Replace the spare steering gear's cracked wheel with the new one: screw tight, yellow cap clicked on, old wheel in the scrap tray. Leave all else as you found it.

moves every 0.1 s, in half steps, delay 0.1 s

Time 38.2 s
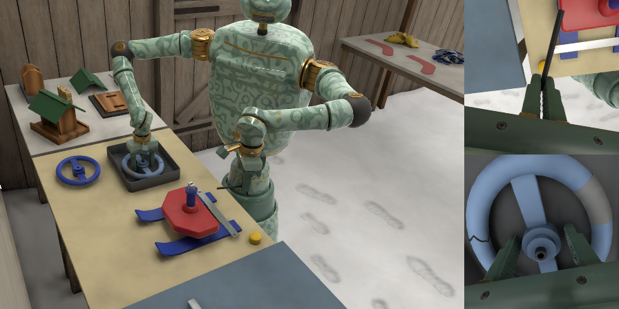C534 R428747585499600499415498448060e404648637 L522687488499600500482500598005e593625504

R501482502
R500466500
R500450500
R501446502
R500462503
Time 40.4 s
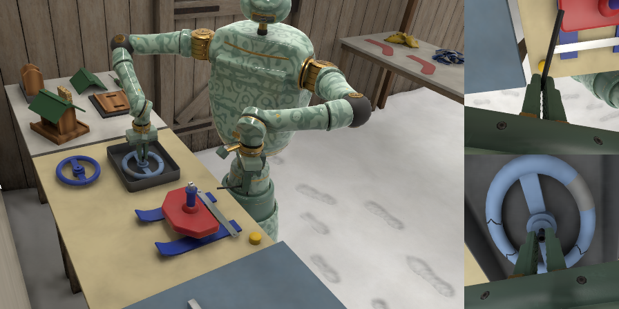C534 R428734585499600499415499448011e403643642 L522687488499600500482500598005e593625504

R485452496
R463468490
R429480481500498500500e500480500
R399486470e500484493
R380492465
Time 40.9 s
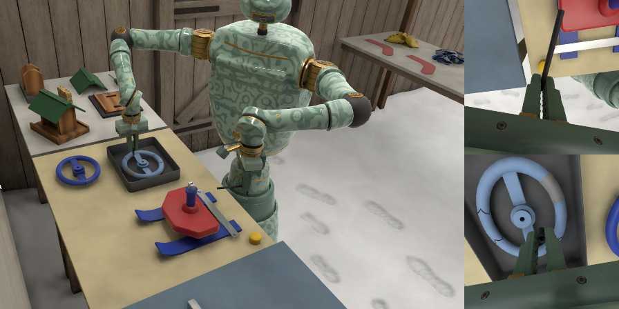C534 R417724582499600499415499447011e403637646 L522687488499600500482500598005e593625504

R374498464
R373502462
R373506462501498502500
R382512465
R401516471498498501500
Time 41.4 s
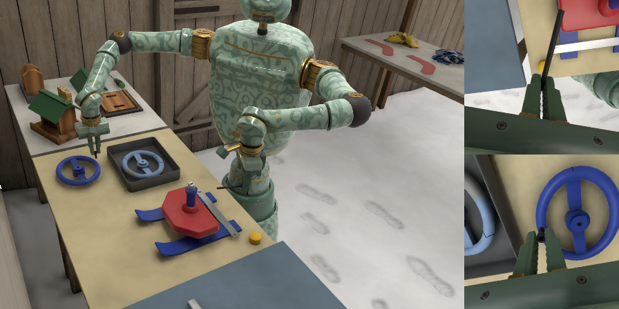C534 R384724572500600500415500447011e403637636 L522687488499600500482500598005e593625504

R434520481
R468518491
R490512497
hold
hold
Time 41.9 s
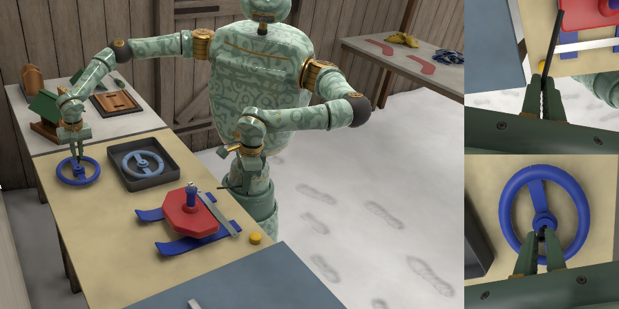C534 R372728569499600500416499446011e405642626 L522687488499600500482500598005e593625504

hold
R493512508
R488526511
R489532508501500502500
R495530504
R498520501
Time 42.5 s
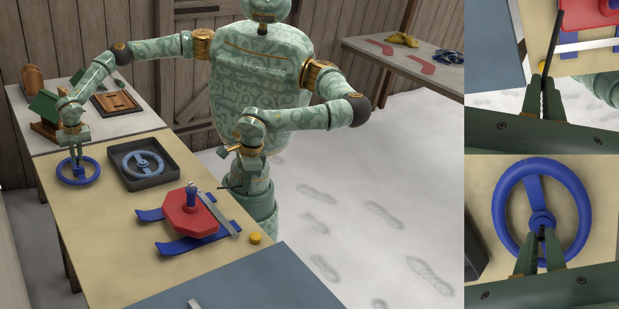C534 R370732570499600500416499446011e406645625 L522687488499600500482500598005e593625504

R501508502
hold
hold
hold
R500510500
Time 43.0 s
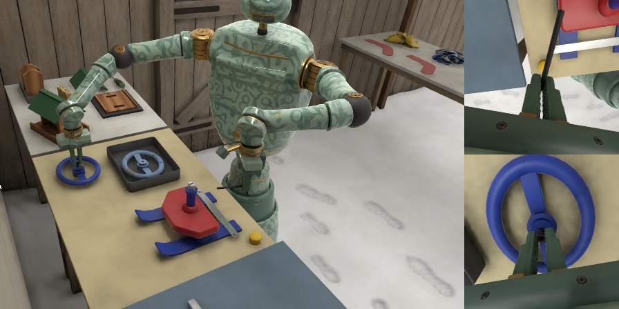C534 R370735570498600500416499446011e406647624 L522687488499600500482500598005e593625504

R500522500
R501520502
R500508500
hold
R501500502500500500540
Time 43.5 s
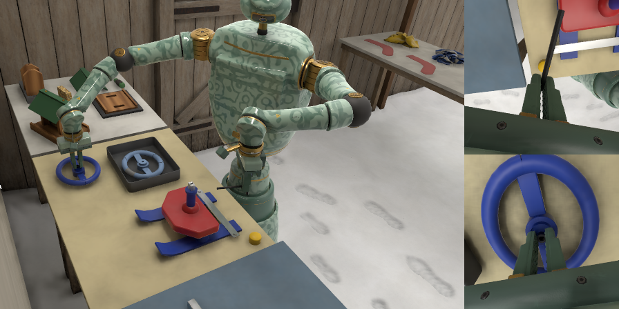C534 R370739570498600500416499446011e407649623 L522687488499600500482500598005e593625504

R501500502500500500540
R501500502500500500534
hold
hold
hold
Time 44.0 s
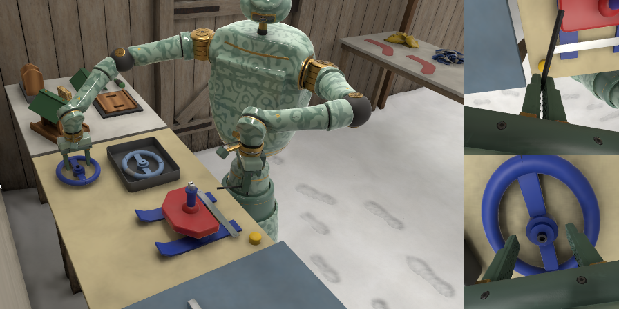C534 R370739570498600500416499446063e407649623 L522687488499600500482500598005e593625504

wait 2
R500500500
R500514500
R500530500
R501538502
R501538502
R500522503
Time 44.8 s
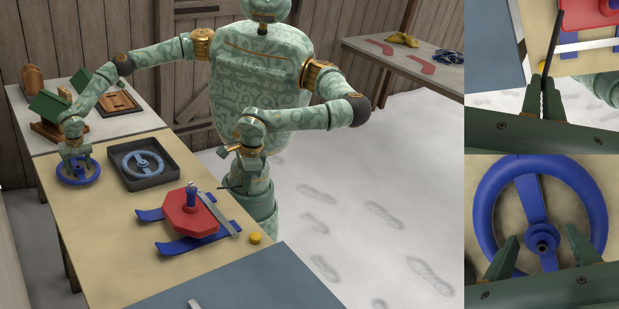C534 R370745570498600500416499446063e408653620 L522687488499600500482500598005e593625504

R500506500500500500460
R500500500500500500460
R500500500500500500460
R501500502500500500490
R501496502500500500490
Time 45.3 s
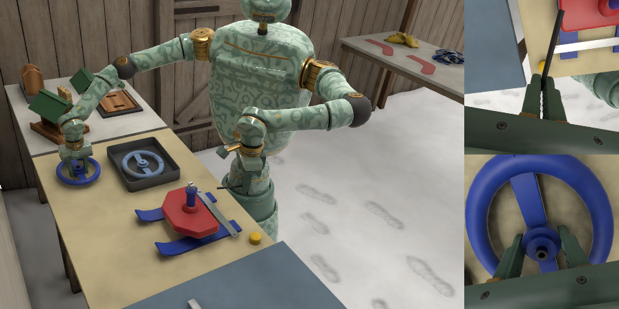C534 R370747570498600500416499446045e409655619 L523687488499600500482500598005e593625504

R500482500500500500490
R500460500
R500424500
R501396502
R503378500
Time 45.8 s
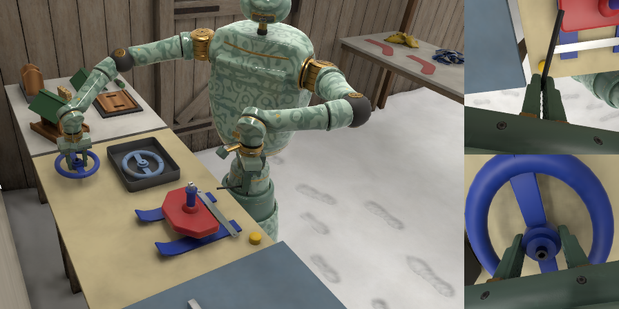C534 R369736570498600500416499446045e407649623 L522687488499600500482500598005e593625504

R511376494500500500500
R537388480
R568406465e499444508
R594428453
R608450445
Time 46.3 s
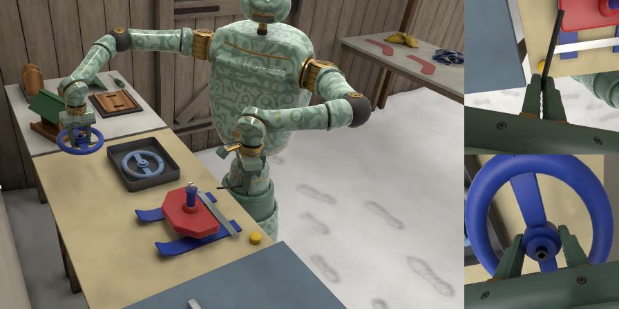C534 R379708565498600500416498446045e404633630 L522687488499600500482500598005e593625504

R617466439
R621474438
R619482439
R621488438
R621492438
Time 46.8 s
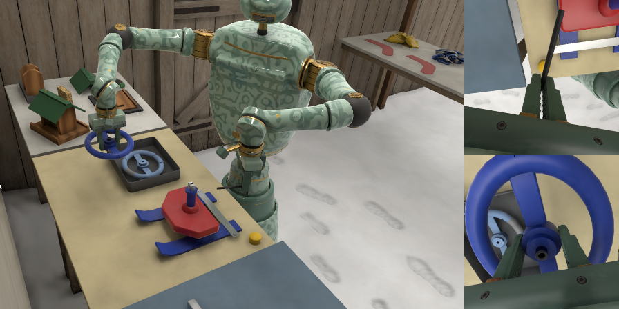C534 R410701548498600500416498446045e407627620 L522687488499600500482500598005e593625504

R621494438500500500500
R618496438
R621498438
R619498439
R618498438
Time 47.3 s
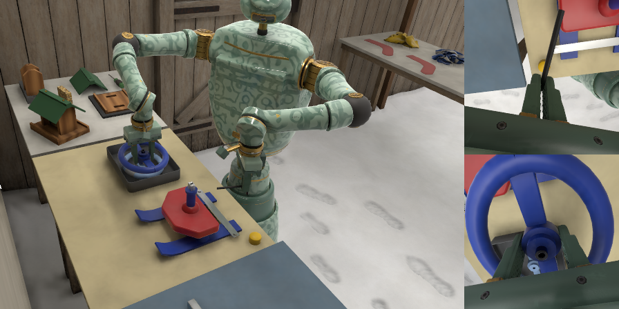C534 R443701531498600500415498447045e417627599 L522687488499600500482500598005e593625504

R618498438
R618498438
R613498441500500500500
R599498449
R570498463
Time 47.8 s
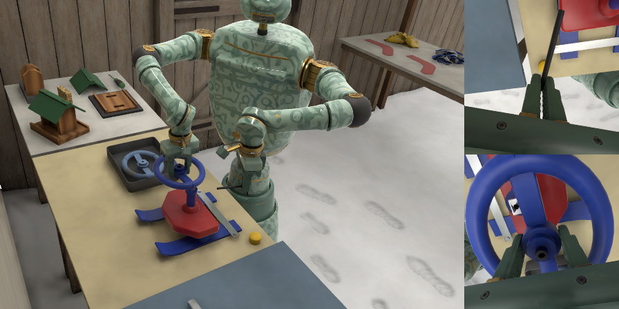C534 R474701515498600501415499447045e437629578 L523687488499600500482500598005e593625504

R541498478
R516498491
R503498498499500498500
hold
hold
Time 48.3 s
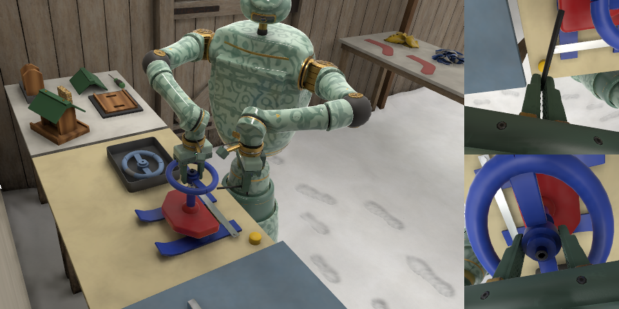C534 R481701510498600500415499447045e447631572 L522687488499600500482500598005e593625504

R501510502497500500500
R501522502
R500526503
R500522503
R500512500
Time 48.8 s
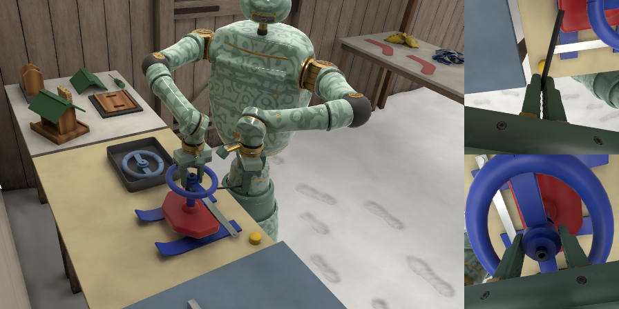C534 R481705511499600499415498447045e446633572 L522687488499600500482500598005e593625504

hold
hold
R501506502
R501512502
R501516502
R500514500
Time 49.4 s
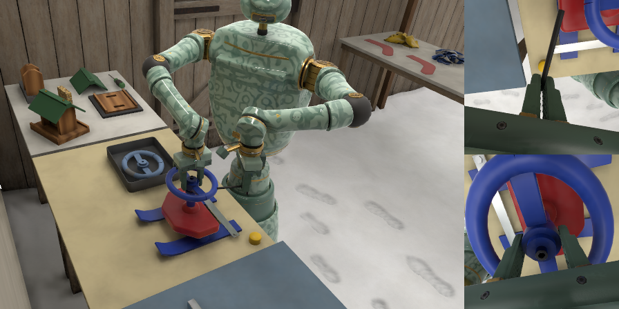C534 R481708511499600499415498447045e447635572 L522687488499600500482500598005e593625504

R500508500
R501504502500500500517
hold
hold
hold
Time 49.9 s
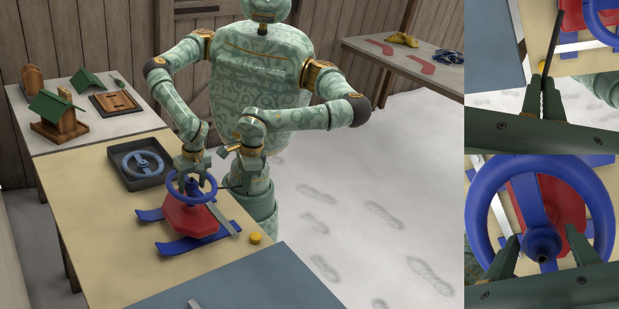C534 R481711511499600499415498447062e447637572 L523687488499600500482500598005e593625504

R500496500
R500480500
R501464502
R500448503499502498500
R500438500498506497468
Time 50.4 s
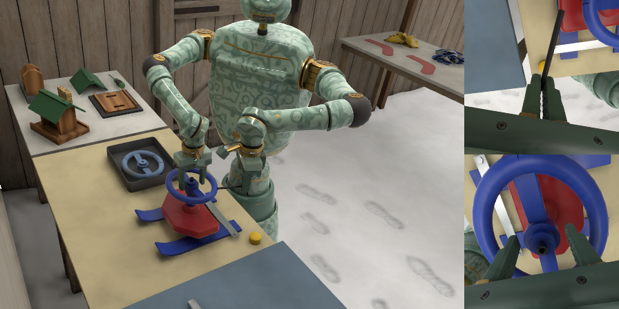C534 R482706511499600499415498447062e447634572 L522687488499600500482500598005e593625504

R502426499494516489500
R500420500491528482500 L498498501500498500500
R480426500490538473500 L484498509500490500500
R453440500492546466500 L465500521499476498500
R417456502492554456500 L433500534499454498500
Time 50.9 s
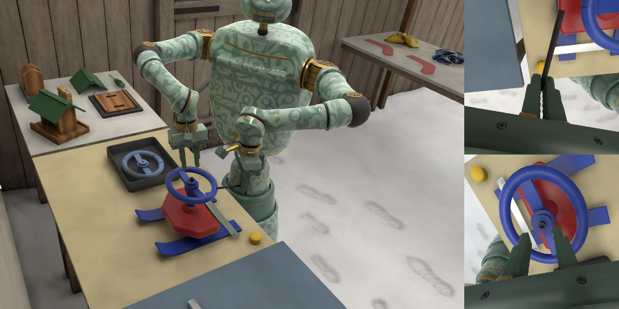C534 R479687510514599491406510468030e438627577 L521687489499600500476500597005e592625504

R389468505495560449500 L407500549500434500500
R375476505500560446500 L388502560500422503500
R375482505502556446500 L385502563500418503500
R379486505506550448500 L391502558500420503500
R386490504510544450500 L402502552500426503500
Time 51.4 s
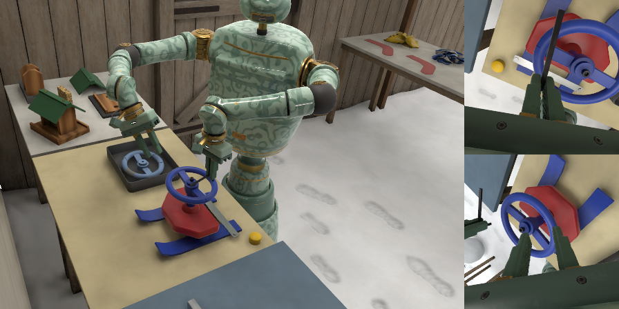C534 R449680511548583472417553517030e417636597 L495688503500600500423500563005e569620507

R414492504509530461500 L428500538500448503500
R444494502505520474500 L459498522501470502500
R476496501 L484498509501486502500
R494498499500504497500
hold
